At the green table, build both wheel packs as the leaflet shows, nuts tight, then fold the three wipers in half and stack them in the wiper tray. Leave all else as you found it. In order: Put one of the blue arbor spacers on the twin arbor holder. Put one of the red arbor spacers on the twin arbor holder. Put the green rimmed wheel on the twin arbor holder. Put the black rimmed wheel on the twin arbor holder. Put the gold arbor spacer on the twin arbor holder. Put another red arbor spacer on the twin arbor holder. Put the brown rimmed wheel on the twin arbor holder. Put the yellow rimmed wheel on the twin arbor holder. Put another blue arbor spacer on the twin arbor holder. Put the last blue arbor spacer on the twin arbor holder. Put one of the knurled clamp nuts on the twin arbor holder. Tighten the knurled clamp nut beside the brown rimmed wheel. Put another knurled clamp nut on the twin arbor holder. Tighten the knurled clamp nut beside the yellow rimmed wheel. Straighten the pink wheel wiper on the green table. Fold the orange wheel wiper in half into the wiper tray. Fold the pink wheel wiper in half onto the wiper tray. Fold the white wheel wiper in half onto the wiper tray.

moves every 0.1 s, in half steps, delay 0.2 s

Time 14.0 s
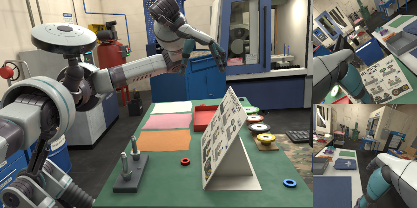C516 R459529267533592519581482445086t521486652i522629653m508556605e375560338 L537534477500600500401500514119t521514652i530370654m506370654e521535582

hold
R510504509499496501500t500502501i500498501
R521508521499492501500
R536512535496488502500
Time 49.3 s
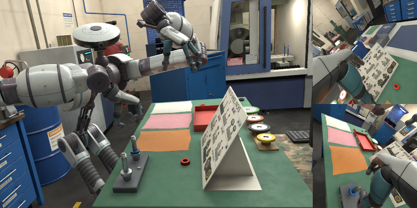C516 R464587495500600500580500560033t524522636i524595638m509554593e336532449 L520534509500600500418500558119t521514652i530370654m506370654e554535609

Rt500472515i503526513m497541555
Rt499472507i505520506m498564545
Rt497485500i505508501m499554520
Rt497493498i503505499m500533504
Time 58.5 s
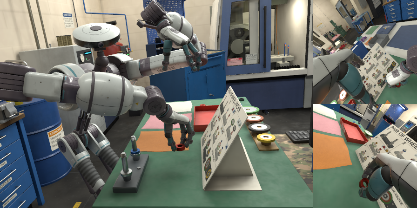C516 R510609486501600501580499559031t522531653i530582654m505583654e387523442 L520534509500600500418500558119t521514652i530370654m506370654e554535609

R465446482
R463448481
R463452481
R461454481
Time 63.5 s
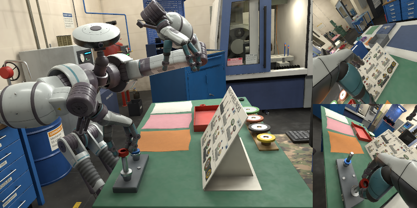C516 R458596459500600500580500560032t521530653i530581654m506582654e328542450 L520534509500600500418500558119t521514652i530370654m506370654e554535609

hold
hold
hold
R499500501499500499500
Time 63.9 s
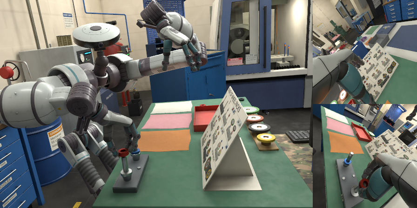C516 R458596459500600500580500560032t522530653i530581655m506582654e329542450 L520534509500600500418500558119t521514652i530370654m506370654e554535609

R497502500
R500504500
R501506499
R500508500
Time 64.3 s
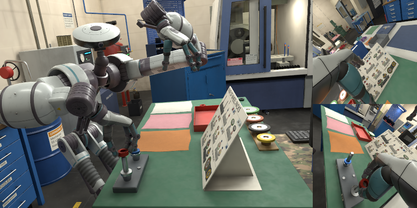C516 R458596459501600500580500560031t522530653i530581655m506583654e328543451 L520534509500600500418500558119t521514652i530370654m506370654e554535609

R500510500
R500512500
R500512500
R500512500
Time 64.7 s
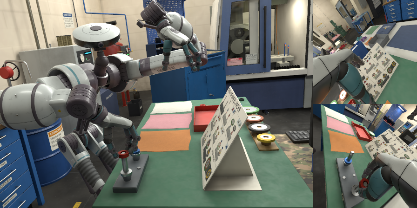C516 R458598459501600500580500560031t522530653i530581655m506583655e328543451 L520534509500600500418500558119t521514652i530370654m506370654e554535609

R500512500
R500512500
R500512500
R500512500
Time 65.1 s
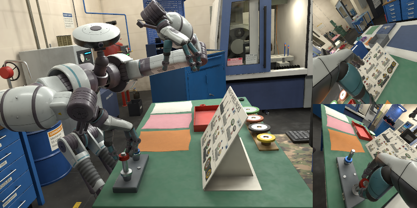C516 R458601459501600500580500560031t522530653i530581655m506583655e328543451 L520534509500600500418500558119t521514652i530370654m506370654e554535609

R500512500
R500512500
R500512500
R500510500
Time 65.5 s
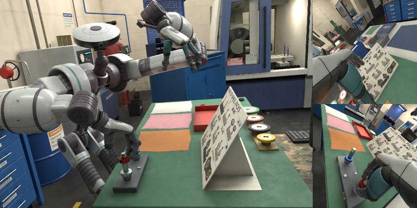C516 R458603459501600500580500560031t522530653i530581655m506583655e328544451 L520534509500600500418500558119t521514652i530370654m506370654e554535609

R500510500
R500512500
R500512500
R500512500
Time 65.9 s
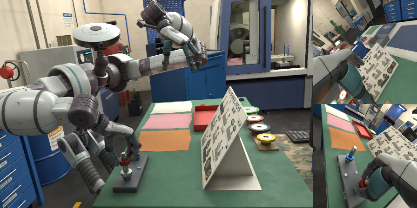C516 R458606459501600500580500560031t522530653i530581655m506583655e328544450 L520534509500600500418500558119t521514652i530370654m506370654e554535609

R500512500
R500512500
R500512500
R500512500
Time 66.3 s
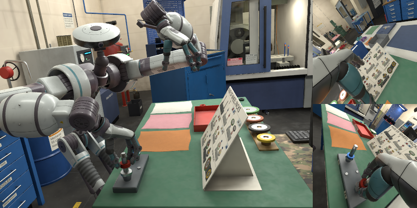C516 R458608459501600500580500560031t522530653i530581655m506583655e328544450 L520534509500600500418500558119t521514652i530370654m506370654e554535609

R500512500
R500512500
R500510500
R500510500
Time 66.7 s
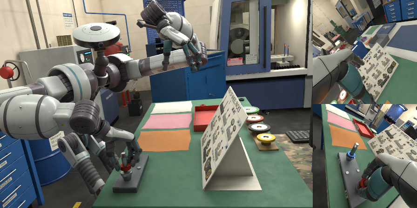C516 R458611459500600500580500560031t522530653i530581655m506583655e329544450 L520534509500600500418500558119t521514652i530370654m506370654e554535609

R500512500
R500512500
R500510500
R500508500
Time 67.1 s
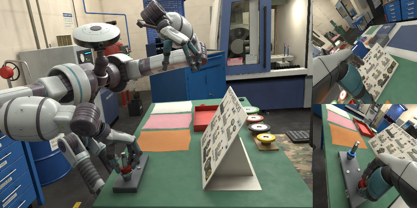C516 R458613459501600500580500560031t522530653i530581655m506583655e329545450 L520534509500600500418500558119t521514652i530370654m506370654e554535609

hold
hold
R500500500
hold
hold
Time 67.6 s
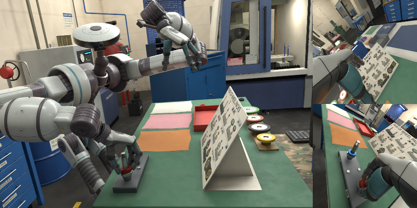C516 R458614459501600500580499560031t522530653i530581655m506582654e329545450 L520534509500600500418500558119t521514652i530370654m506370654e554535609

hold
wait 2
R500502500500500503500t500508499i499496499m500497499
R500500500t500501500i500499500m500499500
R500494500t500499500i500501500m500501500
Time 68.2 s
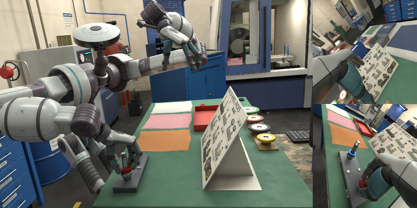C516 R458614459501600500580500560031t522530653i530581655m506583654e329545450 L520534509500600500418500558119t521514652i530370654m506370654e554535609

R500488500
R500476500i500501500m500501500
R500466500t500499500i500501500m500501500
R500458500t500496500i500504500m500505500
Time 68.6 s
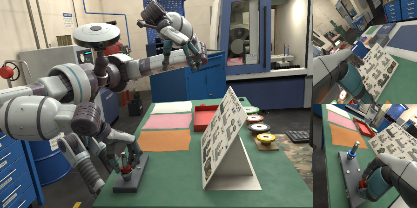C516 R458612459499600500580501560035t522528654i530583655m506584655e329544450 L520534509500600500418500558119t521514652i530370654m506370654e554535609

R500454500t500492500i500509500m500509500
R503450500t500491500i500511500m500510500
R501452501i500510500m500508500
R500452500
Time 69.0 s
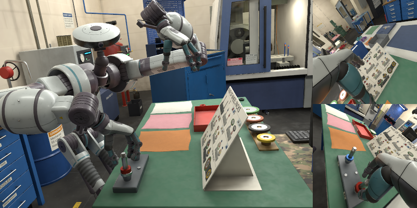C516 R458603459500600500580500560047t521523654i530590655m506591655e328543450 L520534509500600500418500558119t521514652i530370654m506370654e554535609

R500454500
R501456499
R500462500
R500472500
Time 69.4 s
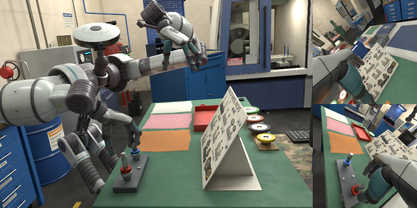C516 R458593459500600500580500560058t521518654i530597655m506597655e329541451 L520534509500600500418500558119t521514652i530370654m506370654e554535609

R500482500
R500490500
hold
hold
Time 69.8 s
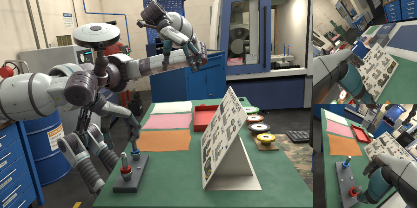C516 R458588459500600500580500560059t521518654i530597655m506597655e329540451 L520534509500600500418500558119t521514652i530370654m506370654e554535609

hold
Lt500501500i500498499
Lt500509496i500489495m500494497
Lt498518491i500480488m500486491
Lt504526482i500476482m500475483
Lt500521484i500480483m500476481
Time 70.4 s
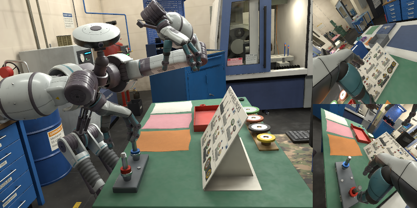C516 R458588459500600500580500560059t521518654i530597655m506597655e329540451 L520534509500600500418500558119t522516651i530367652m506368654e554535609

Lt499512489i500491491m500486487
Lt498507493i500496495m500494494
Lt500502497m500498498
Lt500501498i500498498
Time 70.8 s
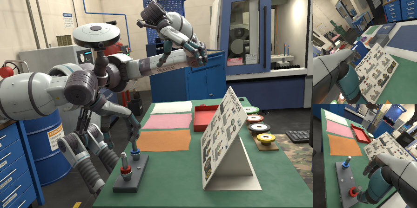C516 R458588459500600500580500560059t521518654i530597655m506597655e329540451 L520534509500600500418500558119t522542634i530342633m506341634e554535609

L501500501i500499499
R497500495 L506502511e505496515
R492498488 L513504522i500501500m500501500e508484536
R488496481 L523504537t500499501i500501501m500501501e514472566
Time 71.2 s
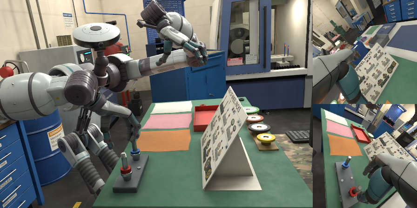C516 R458588459500600500580500560059t521518654i530597655m506597655e329540451 L520534509500600500418500558119t521545630i530340631m506340632e554535609

R483494474 L531506549t500498501i500502502m500502502e514460587
R478494467 L538506563i500501500m500501500e512454607
R475492462 L542508570500498500500t500495504i500503502m500502501e507452616
R474494460 L543510573t499500500i500499500m500499500e503460617
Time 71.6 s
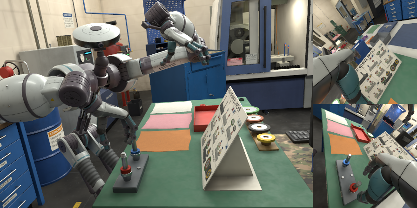C516 R455587455500600500580500560059t521518654i530597655m506597655e327541451 L525536517501600500418500558119t521543631i530342632m506341633e556530621

R475494459 L544510571t500497502i500501501m500501501e502482609
R475494459 L544508571t500499500i500500501e501502595
R475492459 L545510572500498503500i500501501e502520588
R476492460 L545512572t500495504i500504503m500503502e499524582
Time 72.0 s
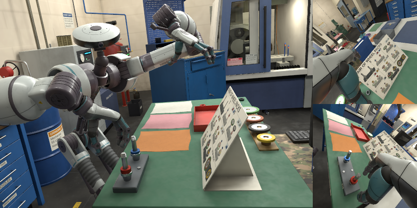C516 R450586446500600500580500560059t521518654i530597655m506597655e324544452 L534538532501600500418501557119t521541633i530343633m506342633e557522645

R475494462 L544512571t500498502i500503503m500502503e498528584
R474494460 L544510571i500501501m500499500e494526583
R474494460 L544508571t500496503i500504502m500502501e489522584
R475494459 L545510572501498499500t500500502i500502502m500503503
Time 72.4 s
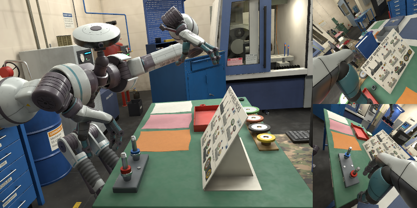C516 R445584438500600500580500560059t521518654i530597655m506597655e322546453 L543540547500600500418500557119t521537635i530346636m506344636e557527663

R475494459 L545510570t500498501i500502501m500502501
R475494459 L546516568t500502500i500498500m500500501
R474494460 L546518565t500500502i500501502m500503503
R475492462 L547520561500498500500t500498501i500501501m500501501
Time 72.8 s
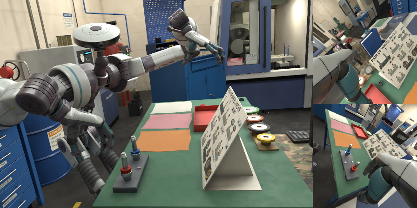C516 R439583429500600500580500560059t521518654i530597655m506597655e321547454 L552542562500600500417500556119t521536637i530348637m506346637e554532680

R474494460 L549524557t500501500i500502501m500501501e476520567
R475494459 L551528554t500499501i500501501
R475494459 L551532551t500497502i500504502m500502501
R476494460 L552536547t500501500i500501501m500501501
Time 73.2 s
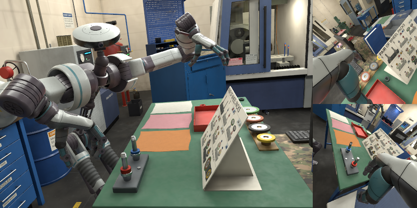C516 R434581421500600500580500560059t521518654i530597655m506597655e321548454 L562547575500600500417500555119t521536639i530349638m506347639e549538694

R475494462 L553538542t500498501m500501501
R474494460 L555544538t500496502i500503501m500502500
R474492460 L554548535t500501500i500501501m500501501
R475492459 L557550532t500499500i500502502m500503503
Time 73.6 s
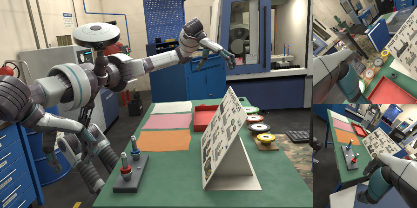C516 R429580413500600500580500560059t521518654i530597655m506597655e321547454 L573554584500600500417500555119t521534640i530350640m506349640e544543705

R476492460 L558554528t500497502i500502501m500501501
R476494460499500501500 L558556525t500501499i500500501e483512528
R476494460 L560556526t500499501i500502502m500503503
R477494463 L558554528t500499500
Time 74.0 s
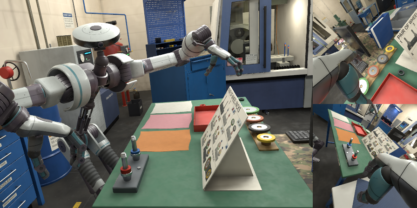C516 R423579404500600500580500560059t521518654i530597655m506597655e322546454 L585565591500600500417500556119t521531642i530354642m506351641e540547712

R480494469 L558556528t500496501i500503502m500503503
R484496475 L558556528t500496502i500504502m500501500
R489498485 L557556526t500501500i500500501m500501501
R495500493 L557554526t500500501
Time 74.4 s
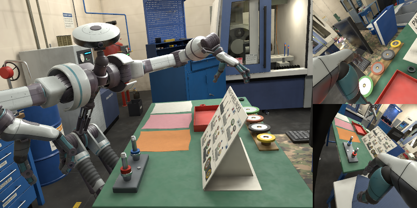C516 R419577397500600500580500560059t521518654i530597655m506597655e323544453 L597577597500600500417500555119t522529642i529355644m506354645e537550716

L557554526t500496502i500502501m500502501
L558556528t500499500i500502501m500502501
L558556525t500498501m500501500
L554550524t500497501i500503501m500501500
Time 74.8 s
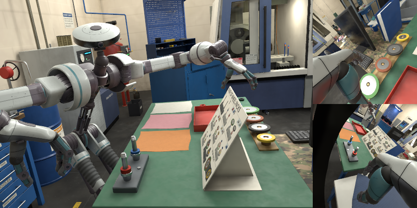C516 R418577396500600500580500560059t521518654i530597655m506597655e324543453 L609588602500600500417500555119t521527644i529357645m506356645e536553718

L547542520t500500501i501501501m500501501
L534532516t500499500i500501500m500500501
L522522511t500495502i500504502m500502501e501498499
L512510505t500501500i500499500m500501500
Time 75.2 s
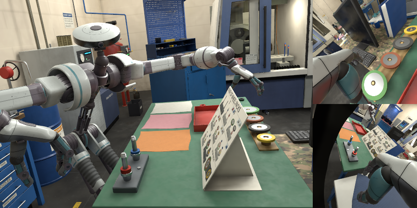C516 R418577396500600500580500560059t521518654i530597655m506597655e324543453 L620598607500600500417500555119t521526645i530359646m506357646e536556718

L504502501
hold
hold
L500506500t500499500i500501500m500500501
L501512496i500502501
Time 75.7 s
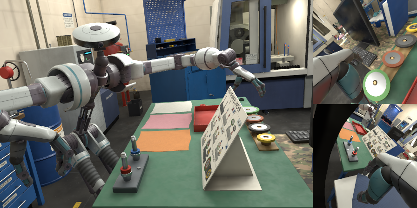C516 R418577396500600500580500560059t521518654i530597655m506597655e324543453 L622600608500600500417500555119t521526645i530358646m506358646e536555718

L501520493t500498500i500502501m500499500
L502526489t500495502i500504502m500501500
L502532489t500499501i500501501m500503502
L502536489t500497502i500502501m500503501
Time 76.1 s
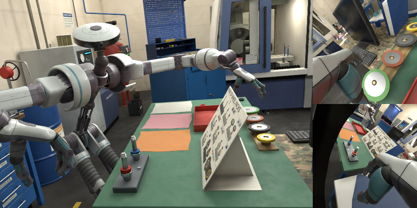C516 R418577396500600500580500560059t521518654i530597655m506597655e324543453 L622602607500600500417500555119t521525645i530360647m506357647e536556717

L502540489t500502499i500499500m500500501
L502538491t500501500i501500500m500500501
L501536496t500496501i500503501m500502500
L501530499t501500500i500501501m500502501
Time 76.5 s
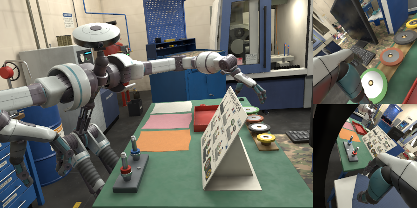C516 R418577396500600500580500560059t521518654i530597655m506597655e324543453 L623610605500600500417500555119t521522647i530361648m506360648e537558716

L499524499500500500500t500499501i500501501m500502501
L500518500t500494502i500504501m500503501
L500508500t500501500i500501500m500501500
L500502500t500502499i500498499m500499500
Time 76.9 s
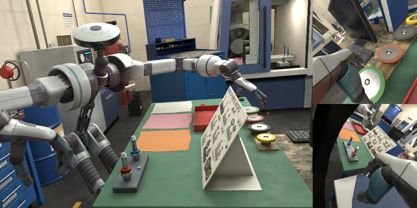C516 R418577396500600500580500560059t521518654i530597655m506597655e324543453 L623616604500600500417500555119t522522647i530362649m506361649e538560715

Lt500504499
hold
hold
L500504500
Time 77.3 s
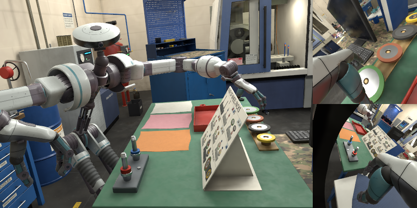C516 R418577396500600500580500560059t521518654i530597655m506597655e324543453 L623617604500600500417500555119t521522647i530362649m506362650e538560715

L500510500
L500512500
L500512500
L500512500
L500510500
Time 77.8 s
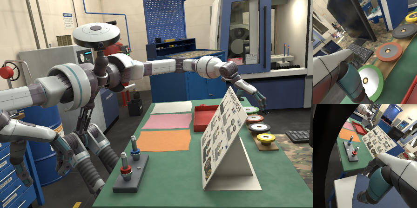C516 R418577396500600500580500560059t521518654i530597655m506597655e324543453 L623619604500600500417500555119t521522647i530362649m506362650e538560715

L500510500
L500510500
hold
hold
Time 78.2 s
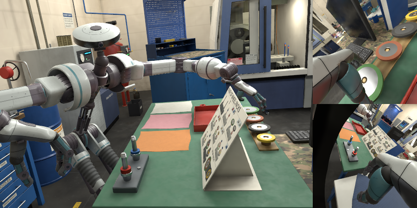C516 R418577396500600500580500560059t521518654i530597655m506597655e324543453 L623621604500600500417500555119t521522647i530362649m506362650e538561715

hold
Lt500496502i500502502m500503502
Lt500495503i500504503m500505503
Lt500495503i500505503m500505503
Lt500496502i500507503m500505502
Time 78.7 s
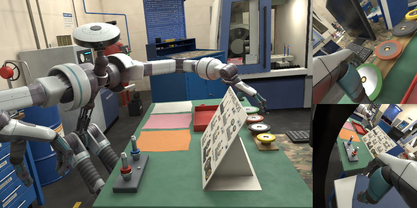C516 R418577396500600500580500560059t521518654i530597655m506597655e324543453 L623622604500600500417500555119t521521648i530362649m506362650e538561715

Lt500496502i500506503m500505502
Lt500496502m500505501
Lt501500500i500503501m500504501
Li500504501m500505500
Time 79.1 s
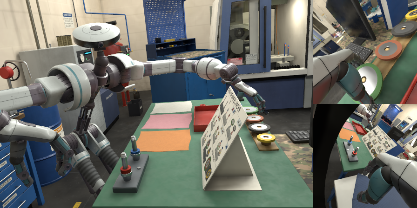C516 R418577396500600500580500560059t521518654i530597655m506597655e324543453 L623622604500600500417500555119t521516651i530370653m506369654e538561715

Li500498499m500505500
Lm500505500
Lt500499500m500506500
Lt499495501i499500500m500502500
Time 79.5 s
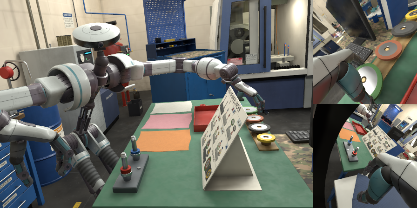C516 R418577396500600500580500560059t521518654i530597655m506597655e324543453 L623622604500600500417500555119t522517651i530372654m506375654e538561715

Lt500486504i500507502m500504501
Lt500477505i500512503m500507501
Lt500476505i500513503m500510501
Lt500475505i499514504m500517500
